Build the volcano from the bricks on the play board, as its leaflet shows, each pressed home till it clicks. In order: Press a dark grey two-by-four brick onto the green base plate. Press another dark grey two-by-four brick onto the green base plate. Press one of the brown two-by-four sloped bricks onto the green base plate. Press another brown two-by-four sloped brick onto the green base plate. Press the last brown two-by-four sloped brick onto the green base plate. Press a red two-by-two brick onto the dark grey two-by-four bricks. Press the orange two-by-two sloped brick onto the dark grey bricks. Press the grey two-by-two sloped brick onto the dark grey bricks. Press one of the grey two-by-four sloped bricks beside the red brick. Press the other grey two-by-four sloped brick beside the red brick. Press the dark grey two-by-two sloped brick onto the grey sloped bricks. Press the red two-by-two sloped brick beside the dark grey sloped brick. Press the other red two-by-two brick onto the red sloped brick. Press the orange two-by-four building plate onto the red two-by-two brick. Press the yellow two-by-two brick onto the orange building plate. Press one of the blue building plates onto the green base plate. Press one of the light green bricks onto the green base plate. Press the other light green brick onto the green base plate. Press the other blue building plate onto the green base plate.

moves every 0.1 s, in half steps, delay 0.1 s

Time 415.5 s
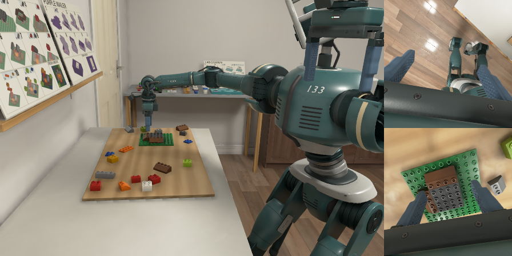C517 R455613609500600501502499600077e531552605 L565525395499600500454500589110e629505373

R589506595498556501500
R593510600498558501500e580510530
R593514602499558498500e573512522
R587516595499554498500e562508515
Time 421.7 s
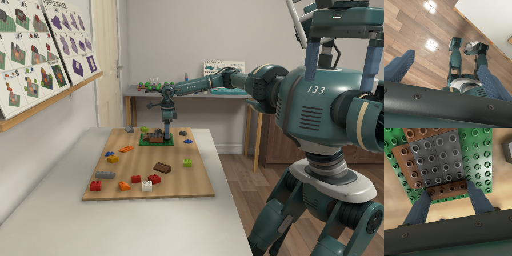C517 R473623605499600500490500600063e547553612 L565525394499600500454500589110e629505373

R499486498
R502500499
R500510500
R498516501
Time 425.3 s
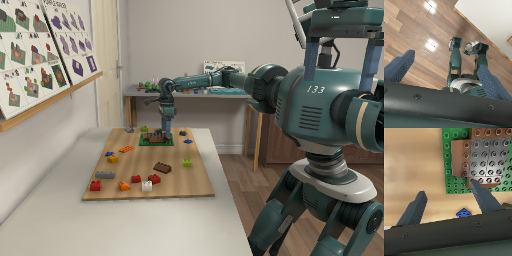C517 R474613584499600500469500595078e545552611 L565525395499600500454500589110e629505373

R504504372499462498500
R504510372499464498500
R503512370498464501500
R505512372498464501500
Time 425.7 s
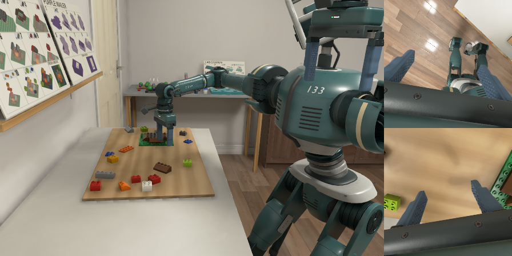C517 R475615552500600500441500581078e529552604 L565525395499600500454500589110e629505374

R505512372499462498500
R504512379499464498500e422494438
R503512389499468498500e430492435 Le502496499
R502508417498478501500
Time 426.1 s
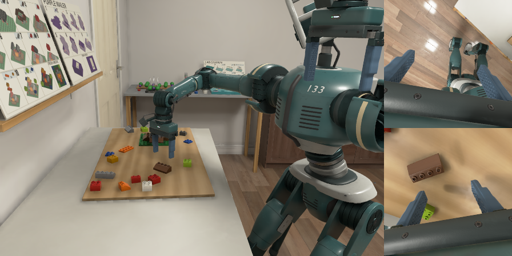C517 R476618527501600500422501563078e512551590 L565525395499600500454500589110e629505373

R503506446498484501500
R502502474
R501500491500498500500
R499500498
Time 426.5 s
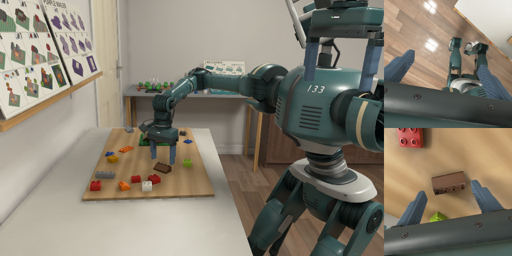C517 R476618519501600500418501557078e508551586 L565525395499600500454500589110e629505373

hold
hold
R499510503
R497520505500502500495
R497530505
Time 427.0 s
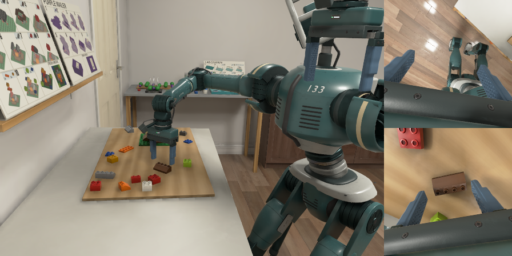C517 R476620520500600500418500557076e508552586 L565525395499600500454500589110e629505373

R499532503
R500524500
R500514500501500502477
hold
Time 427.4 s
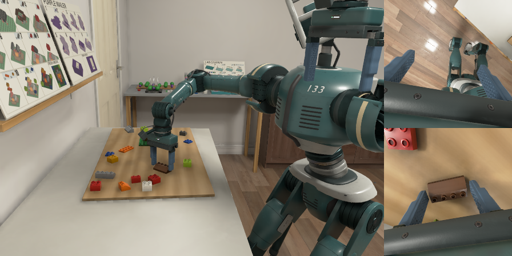C517 R476625520501600500418501558073e508553585 L565525395499600500454500589110e629505373

hold
hold
hold
R498488513500510500500
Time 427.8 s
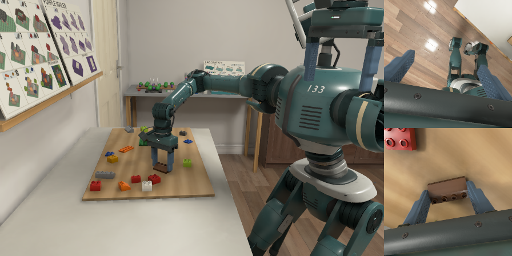C517 R476626520500600500418500558062e508553585 L565525395499600500454500589110e629505373

R495474529500522500500
R489454561500544500500
R483440594500566500500
R481448618500584500500
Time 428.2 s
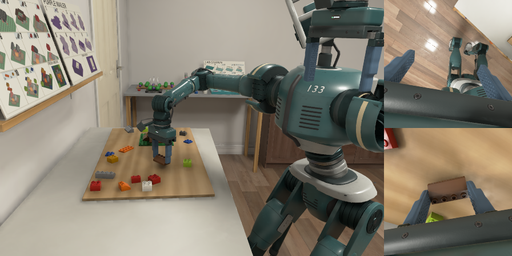C517 R474619529500600500434500575062e512552590 L565525394499600500454500589110e629505373

R478468630500592500500
R477488632500594500500
R478496636500596500500
R480500635502596499500
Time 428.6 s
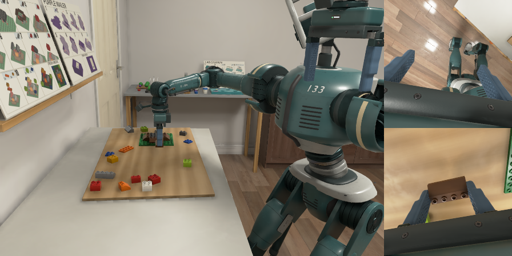C517 R469612560500600499506501600062e529551604 L565525395499600500454500589110e629505373

R477500634502596499500e539506521
R477500632500596500500e530508515
R477500634501596502500e520504510
R477498634503594501500e508500504
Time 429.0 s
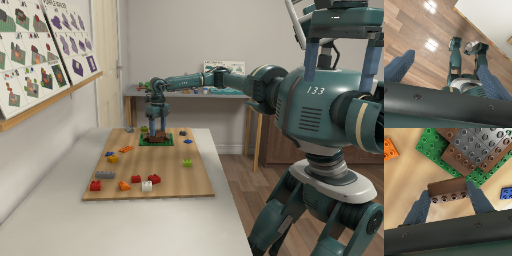C517 R464612589500600499570500571062e536552608 L565525395499600500454500589110e629505374

R479500632502594499500e495500497
R482508609502580499500
R485518587503562501500
R489522554503540501500
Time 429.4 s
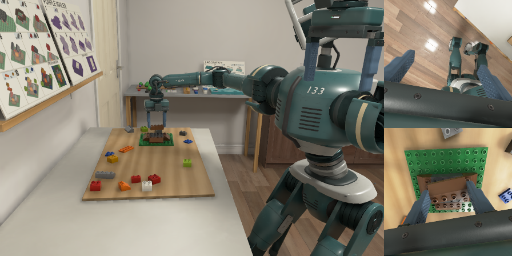C517 R460613611501600499597499523062e535552607 L565525395499600500454500589110e629505374

R494520525503518501500
R496512508
R500504500500500500500
hold
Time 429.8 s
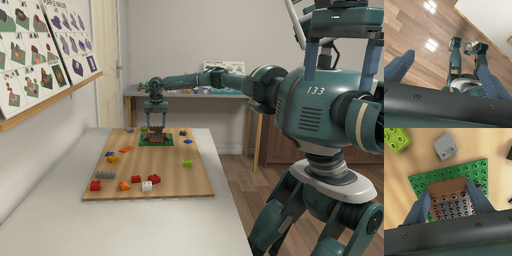C517 R459617617500600500599500510062e533552606 L565525395499600500454500589110e629505374

R500500500
hold
hold
R501504496
R502508493
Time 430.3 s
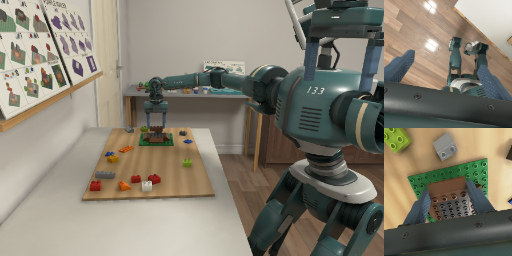C517 R459617617500600500599500510062e533552606 L565525395499600500454500589110e629505374

R503516495
R501524497
R499526498
R499522498
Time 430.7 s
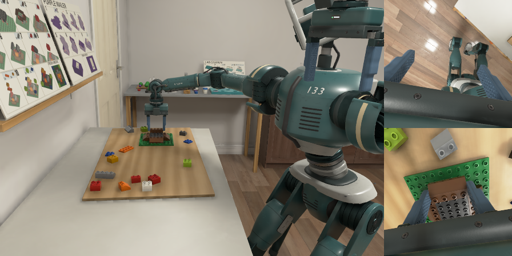C517 R460620616500600500599500510062e533552606 L565525395499600500454500589110e629505374

R500520500
R500520500
R501526502
R501536502
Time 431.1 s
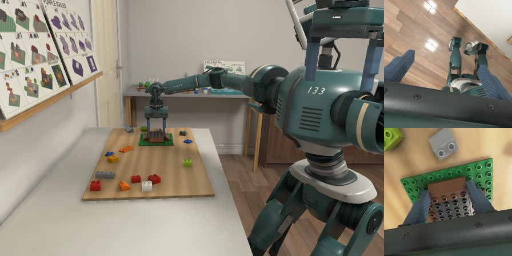C517 R460623615500600500599500510062e532552605 L565525394499600500454499589110e629505374

R501532502
hold
R500522500
R500508500
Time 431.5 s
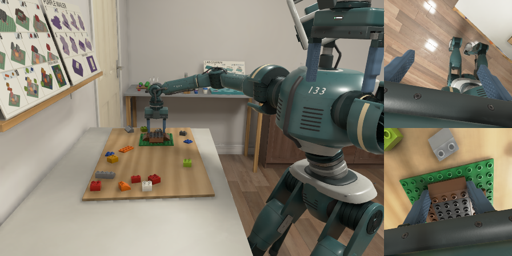C517 R460624615500600500599500510062e531553605 L566525394499600500454499589110e629505374

R500506500
R500504500
hold
hold
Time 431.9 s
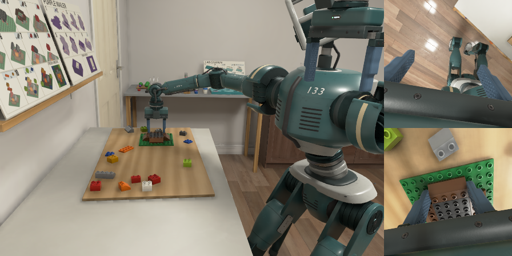C517 R460624615500600500599500510062e532553605 L565525395499600500454500589110e629505374

R500500500500500500500
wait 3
R500500500500500500510
R500500500500500500508
hold
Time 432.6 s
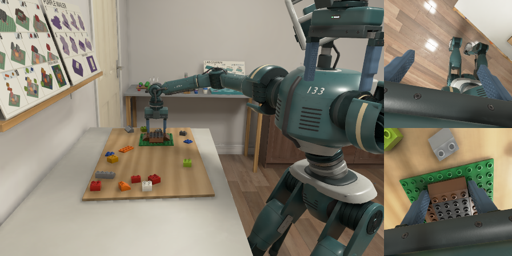C517 R460624615500600500599500510070e532552606 L565525395499600500454500589110e629505374

hold
R500498500
R500488500
R500474500
R500456500
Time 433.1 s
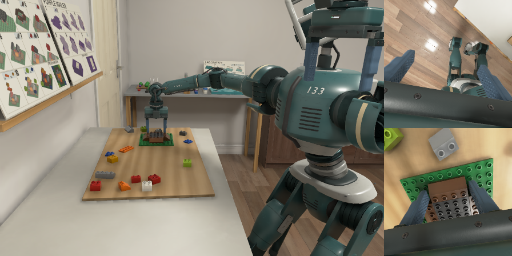C517 R460623615500600500599500510070e532552606 L565525395499600500454500589110e629505374

R499450496500498500500
R494466483502494499500
R490484465502488499475
R482496434503478501500
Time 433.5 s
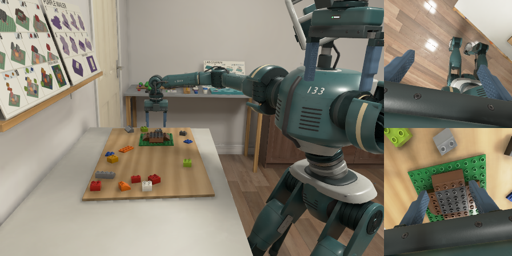C517 R459614614500600500599500512070e533552606 L565525395499600500454500589110e629505374

R475500407504468501500
R471502387504462501500
R468502380504458501500
R470502379505458503500
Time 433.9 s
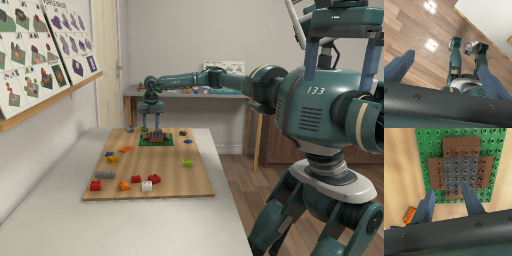C517 R454613596499600503594500533045e529552604 L565525395499600500454500589110e629505374

R469500377505458503500
R468500378503458503500
R467502376503456503500
R468504380503458503500e444500447
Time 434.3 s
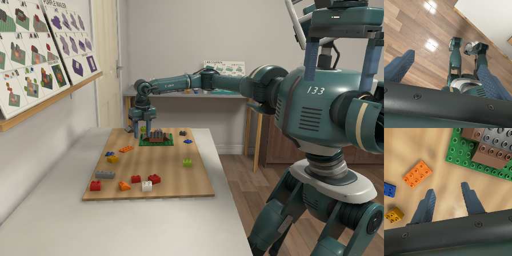C517 R448613570496600506579500561045e518553596 L565525395499600500454500589110e629505374

R469504377503458503500e444498441
R470506379504458505500e447502436
R470508379502458506500e447506429
R468508380501458504500
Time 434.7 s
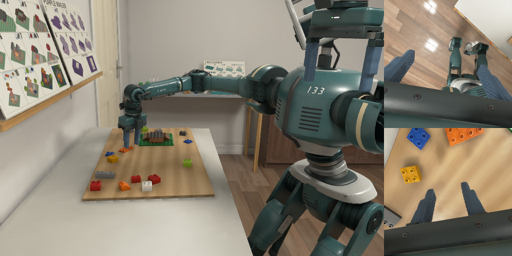C517 R440615540490599507553499585045e504554580 L565525395499600500454500589110e629505374

R468508378502458506500
R469508377502458506500
R470508379502458506500
R469510377500458506500
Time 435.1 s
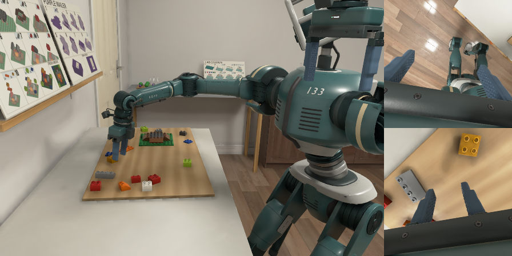C517 R434616518486599505528499596045e497555566 L565525395499600500454500589110e629506374

R469510382500458506500
R471508389500460506500
R475506401499466504500
R482504428499476504500
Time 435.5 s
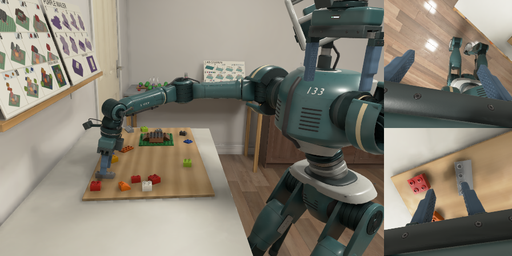C517 R427618489481598500493499600045e491558539 L565525395499600500454500589110e629506374

R488502458499486504500
R494500483499494503500
hold
hold
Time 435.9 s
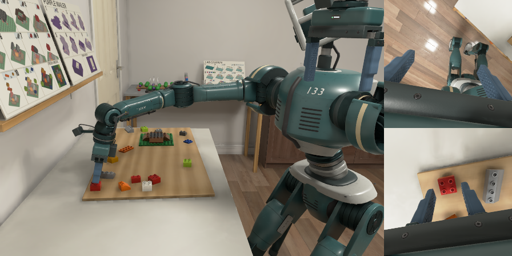C517 R425619481480598497484499599045e492558533 L565525395499600500454500589110e629506374

R496512499
R494522500498502501495
R496528499
R497526499
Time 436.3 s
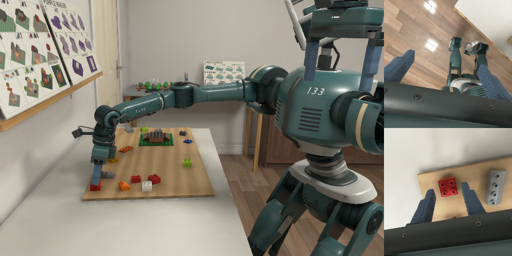C517 R425621481479598497485500599043e492559532 L565525395499600500454500589110e629506374

R499520498
R500510500500500500477
hold
hold
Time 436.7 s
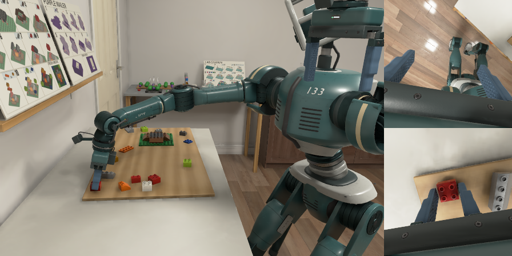C517 R424625481479598497485500599032e492562531 L565525395499600500454500589110e629506374

R500500500
R501498502
R505484515
R509466533
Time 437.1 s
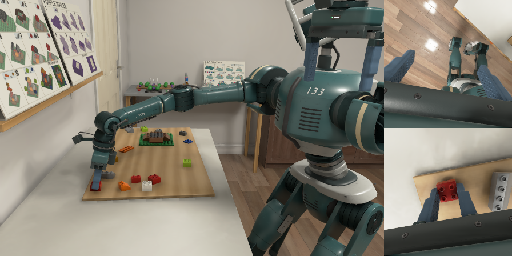C517 R425625481479598497485500599030e492561533 L565525395499600500454500589110e629506374

R517446564500502500500
R527432592
R532434614
R534450621
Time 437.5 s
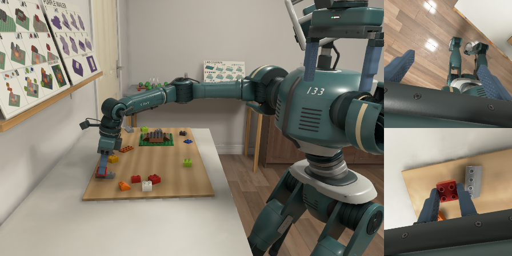C517 R428614494478598497486500599030e492556549 L565525394499600500454500589110e629506374

R536472625501502497500
R538490625e550488610
R538500625499502498500
R538502626
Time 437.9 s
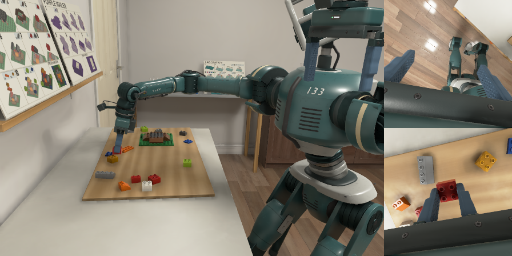C517 R436607520479598497487500599030e500552574 L565525395499600500454500589110e629505374

R536500627
R536500625502502499500
R538500625
R538500625
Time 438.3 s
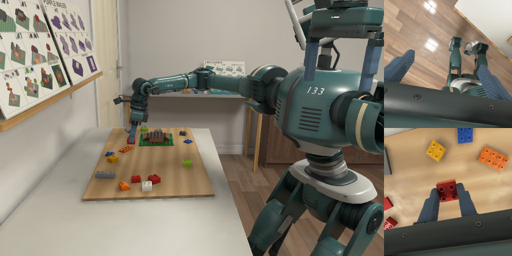C517 R444607547479598497488500599030e515552593 L565525395499600500454500589110e629505374

R538500625499502498500
R536502625
R536504625
R537510623502502499500
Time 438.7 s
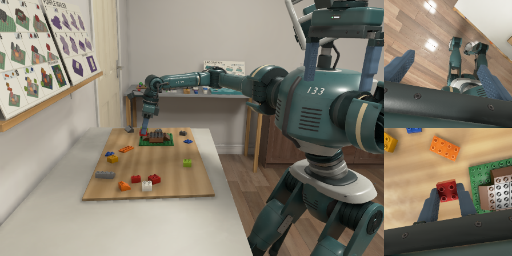C517 R452608573479598497489501599030e531552605 L565525395499600500454500589110e629505374

R535522617e559500526
R531534606e547502520
R521530575e532502513
R513520546e517500507
